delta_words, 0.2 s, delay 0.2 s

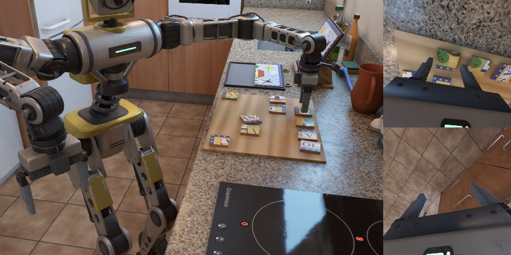R -275 512 654, 0 100 0, 72 0 69, 110. L 387 540 1195, 0 100 0, -17 0 -99, 67. Base. Camera 584, 1 47 88, 100 -1 0

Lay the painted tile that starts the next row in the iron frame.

R right 0 L right 1 down 9 tipaway 0
